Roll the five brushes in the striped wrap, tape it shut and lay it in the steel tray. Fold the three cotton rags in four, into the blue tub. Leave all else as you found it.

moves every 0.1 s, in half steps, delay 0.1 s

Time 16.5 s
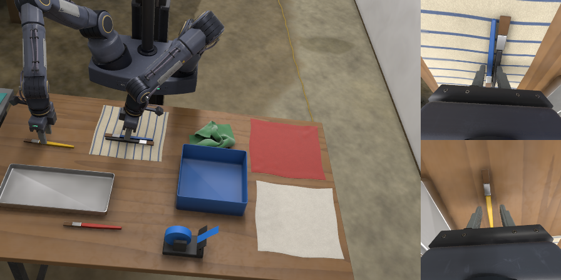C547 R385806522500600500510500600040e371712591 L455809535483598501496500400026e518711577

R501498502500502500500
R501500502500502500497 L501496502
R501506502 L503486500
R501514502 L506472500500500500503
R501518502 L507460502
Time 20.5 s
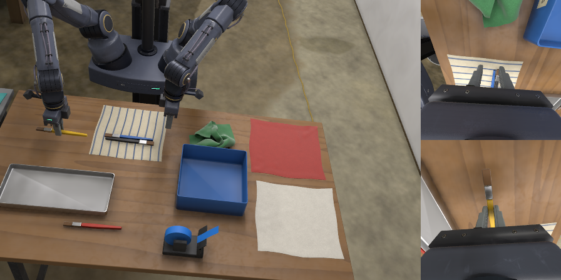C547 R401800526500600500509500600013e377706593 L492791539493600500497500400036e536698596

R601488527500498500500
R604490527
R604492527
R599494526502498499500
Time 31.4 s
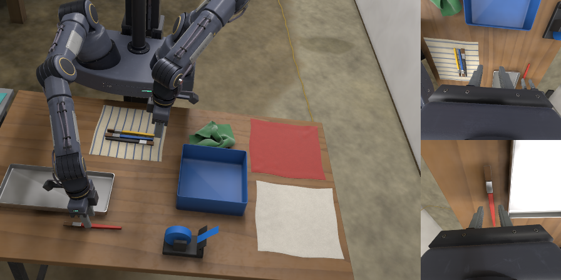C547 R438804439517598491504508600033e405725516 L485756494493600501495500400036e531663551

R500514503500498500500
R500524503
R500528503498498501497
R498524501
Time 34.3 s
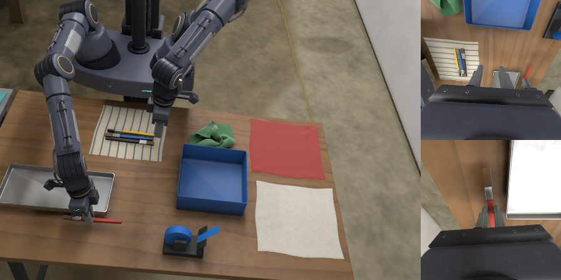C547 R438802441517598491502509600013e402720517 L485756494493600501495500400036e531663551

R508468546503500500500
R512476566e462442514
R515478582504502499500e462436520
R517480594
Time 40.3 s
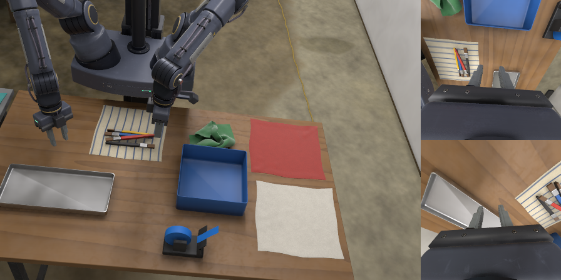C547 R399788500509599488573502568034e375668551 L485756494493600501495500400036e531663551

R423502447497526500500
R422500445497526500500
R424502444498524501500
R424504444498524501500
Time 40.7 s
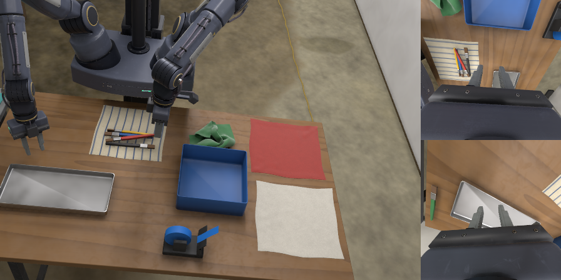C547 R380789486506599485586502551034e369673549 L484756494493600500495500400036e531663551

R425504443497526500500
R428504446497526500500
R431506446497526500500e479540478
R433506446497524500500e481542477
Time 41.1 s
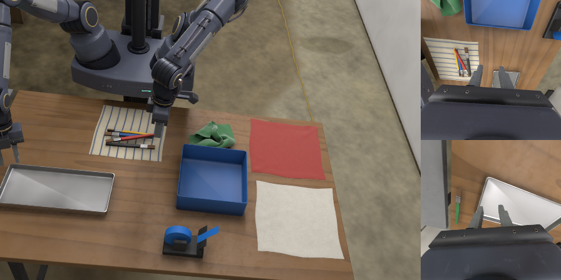C547 R366790475504598483594502535034e364681545 L484756494493600500495500400036e531663551

R439506450498524501500e488542473
R444506453498526501500
R451508455497526500500
R455512457497524500500
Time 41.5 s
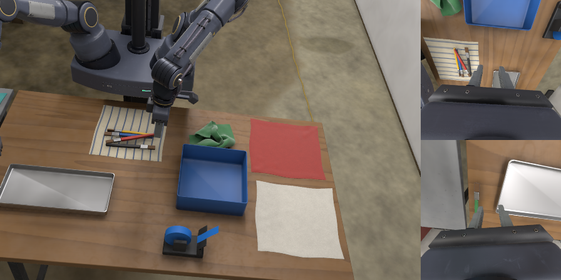C547 R353792465501598482599502517034e362689539 L484756494493600500495500400036e531663551

R458526460497522500500
R465538462496518498500
R473542468497518497500
R482538476497518497500
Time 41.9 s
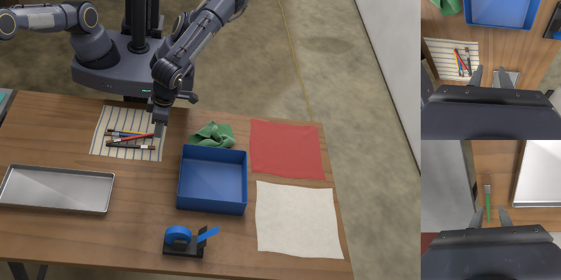C547 R345800456500598480600500501034e361702533 L484756494493600500495500400036e531663551

R491522489
hold
hold
R501498502
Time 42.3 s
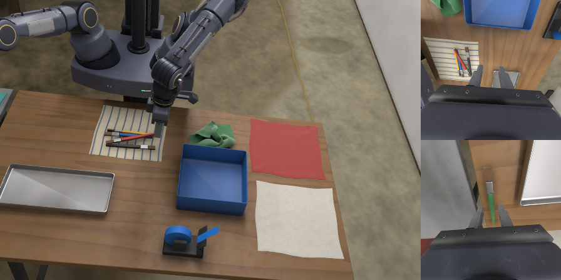C547 R344803454499598480600500497034e361706532 L484756494493600501495500400036e531663551

hold
R501500502
R501506502
R501516502500500500497
R501528502500500500497
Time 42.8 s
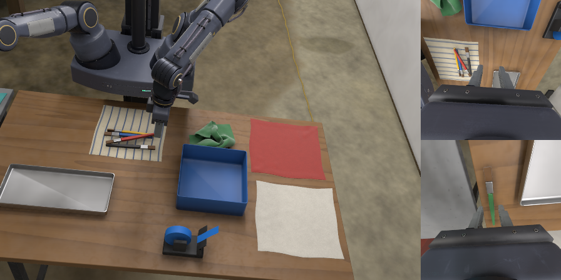C547 R344804454499598480600500497034e361707531 L484756494493600501495500400036e531663551

R501534502
R501530502498498501500
R501520502
R500510503
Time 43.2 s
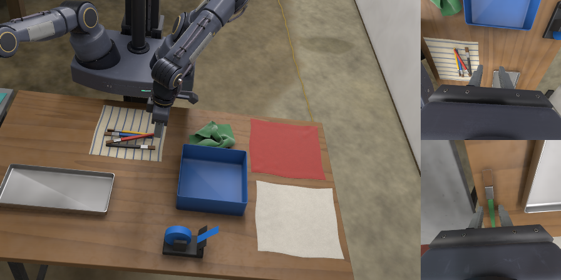C547 R344811454499598480600500498034e361712530 L484756494493600501495500400036e531663551

R500502503500500500497
hold
R501498502500500500495
hold
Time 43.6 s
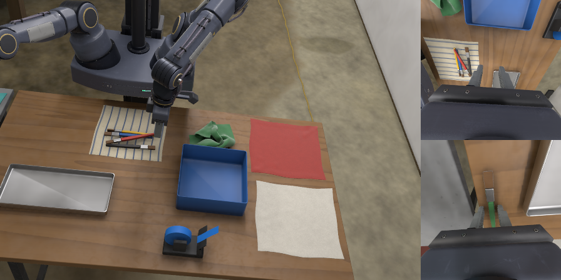C547 R344812454499598480600500498026e361712530 L484756494493600501495500400036e531663551

R503498503500500500495
hold
R501498502500500500495
hold
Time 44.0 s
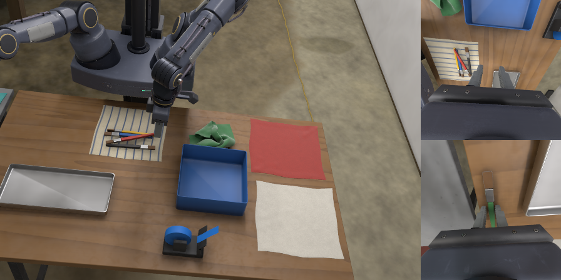C547 R344812454499598480600500498016e361712530 L484756494493600501495500400036e531663551

R501498502500500500495
hold
R501498502498500501496
hold
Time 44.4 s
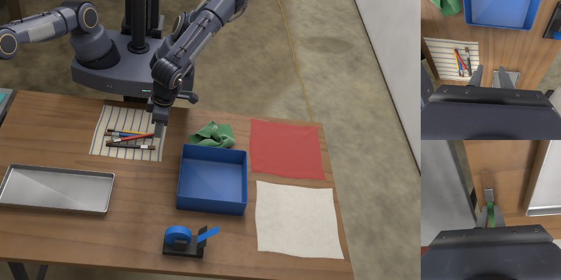C547 R344812454499598480600500498013e361712530 L484756494493600501495500400036e531663551

R501498502500500500496
R501498502500500500504
hold
hold
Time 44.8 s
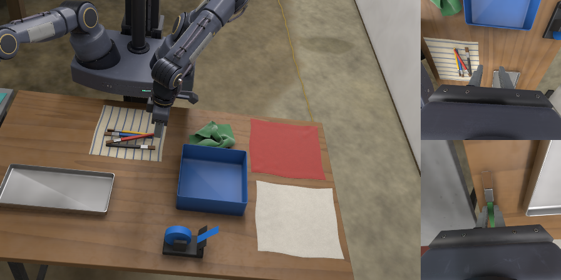C547 R344812454499598479600501498013e361712530 L484756494493600501495500400036e531663551

hold
hold
R503496503
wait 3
R503480503
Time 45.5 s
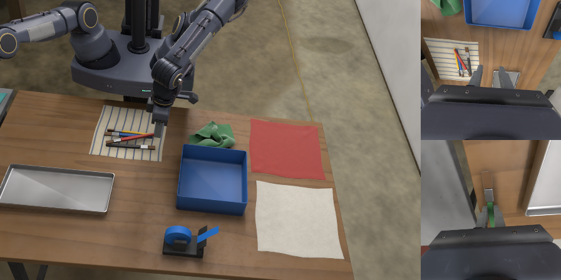C547 R344812454499598479600501498013e361712530 L484756494493600501495500400036e531663551

R505462503
R510444505
R515438508502498499500
R519440513500486500500
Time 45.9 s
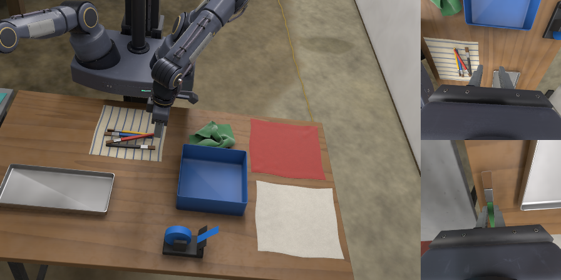C547 R345804455499598479600501498013e362703532 L484756494493600501495500400036e531663551

R526450518500474500500
R532454525500470500500
R540456532502470499500
R547456536500468497500
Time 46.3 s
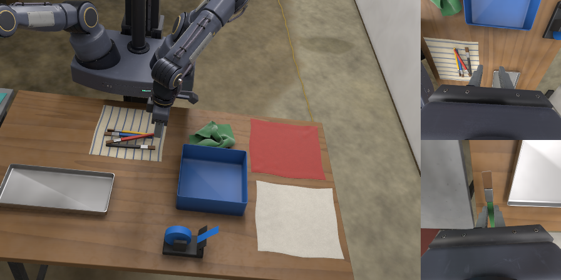C547 R351793459503598479599501517013e361693538 L484756494493600501495500400036e531663551

R551456541500468500500
R552458542500470500500
R556460541500468500500
R558462540502468499500
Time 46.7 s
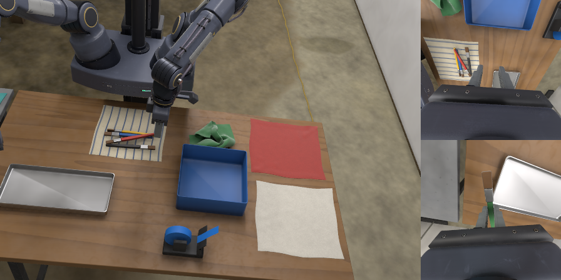C547 R364783469509598481590501543013e362681545 L484756494493600501495500400036e531663551

R558460537502470499500
R564458538500468500500
R569456538500466500500
R578456536502466499500
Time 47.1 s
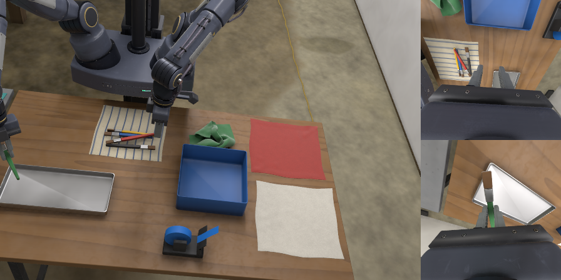C547 R376775476512598483579501561013e364673552 L484756494493600501495500400036e531663551

R584456537502466499500
R579458535500466500500
R573462533500464500500
R554472523502466499500
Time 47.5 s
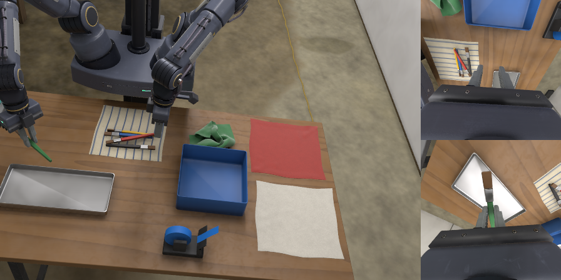C547 R393766483516598487561500579013e367667556 L484756494493600501495500400036e531663551

R537482516502468499500
R518490509500480500500
hold
R501498502
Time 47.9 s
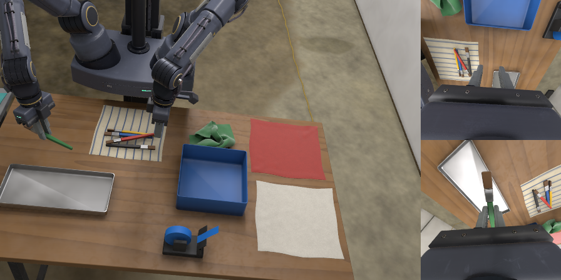C547 R400763486519598491545500589013e368667556 L484756494493600501495500400036e531663551

hold
B499500500
B492501500
B479502500
B464503501
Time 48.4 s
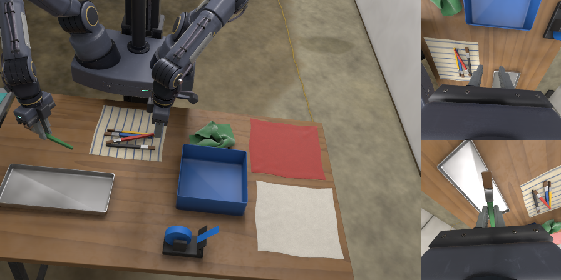C547 R400763487519598491545499589013e368667560 L485757496493600501495501400036e531663555

B452505501
B445506501
B444506501
B446505501
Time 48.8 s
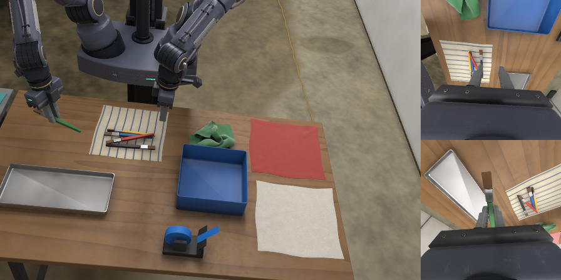C547 R403762510519598491545500589013e372667583 L488756519493600500496500400036e535663578

B451504501
B462503501
B477503501
hold
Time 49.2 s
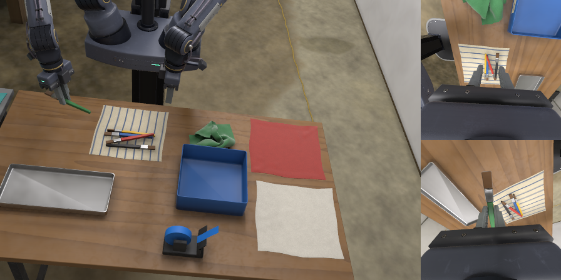C547 R406762528519598491545500590013e374667599 L491756537493600500496500400036e537663594

hold
hold
hold
hold
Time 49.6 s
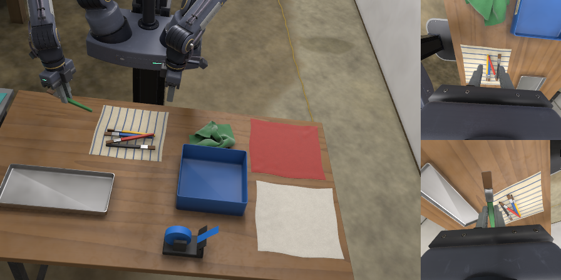C547 R406763528519598491544499590013e374667599 L491757537493600501496500400036e537663594

hold
hold
hold
R500502503 L500504503
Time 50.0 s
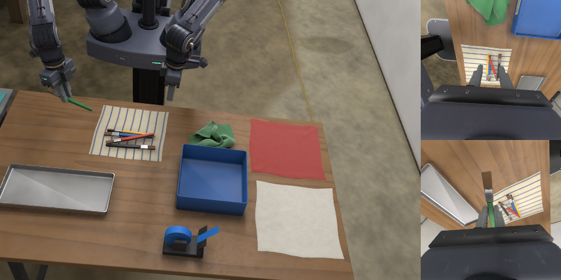C547 R406763528519598491544500590013e374667599 L491756538493600500496500400036e537663594

R500514503e500518497 L500514503e499516498
R501530502e502534499 L501528502e500534500
R501542502e500544497 L501540502e502544499
R501548502e499546496 L501550502e500546494
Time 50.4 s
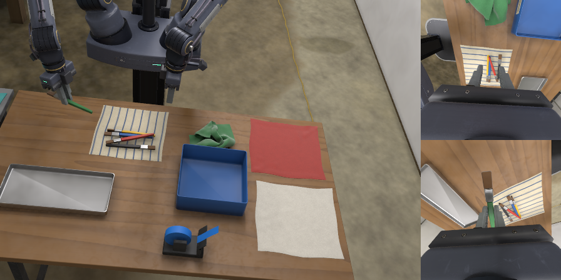C547 R406768528519598491544500590013e374673599 L491761538493600501496500400036e537669594

R500550503e499546496 L500552503e499546493
R500544503e500544497 L500544503e499544496
R500536503e500540500 L500536503e499540498
R500538503e500542500 L500538503e499542498
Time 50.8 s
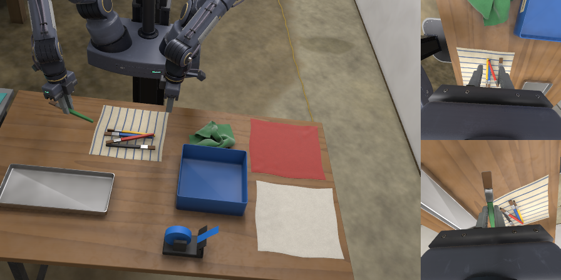C547 R406778528519598491544500590013e374682598 L491772538493600500496500400036e537678594

R501540502e500544497 L501542502e500544497
R501538502e500542497 L501538502e500542497
R501536502e500540497 L501536502e499540498
R500538503e500542497 L500538503e499542498
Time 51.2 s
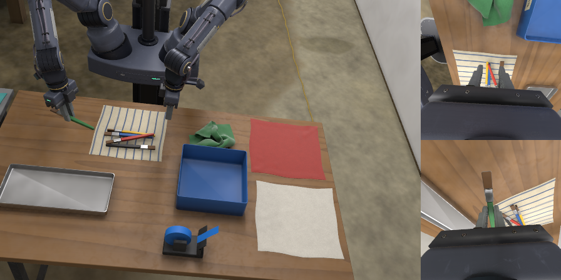C547 R406788528519598491544500590013e374691598 L491782538493600501496500400036e537687594

R500538503e502542499 L498538501e499542498
R500532503e501540502 L501532502e500542500
R501520502e500532503 L501520502e501532504
hold
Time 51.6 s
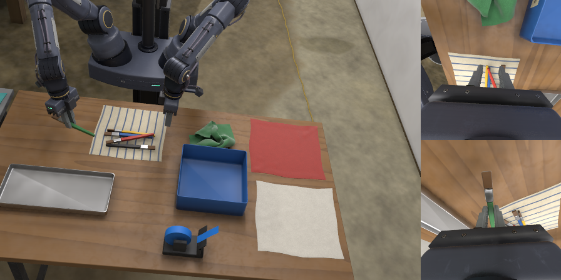C547 R406795528519598491544500590013e374699599 L491788538493600501496500400036e537695594

hold
hold
hold
hold
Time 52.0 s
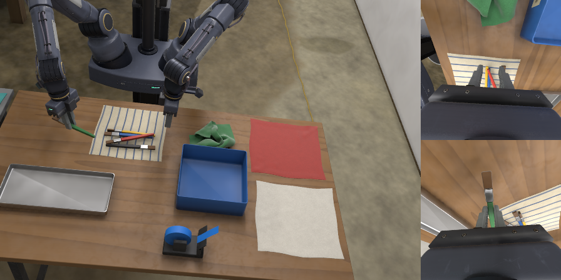C547 R406795528519598491544500590013e374700599 L491789538493600500496500400036e537696594

L484502500500500497515
L463506497499500496532
L438514495499500496500
L420518492499500496540
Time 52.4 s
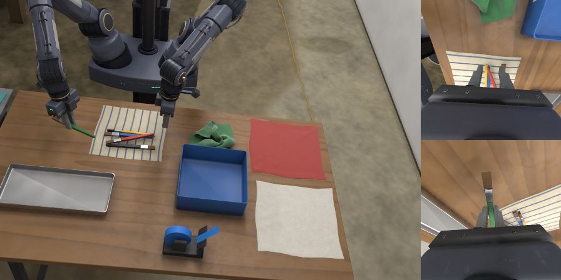C547 R406795528519598491544500590013e374700599 L484790537496600500496500400057e532697590

L408522491499498496527
L411524491499498496529
L424528491499500496500
L439530494500500497504
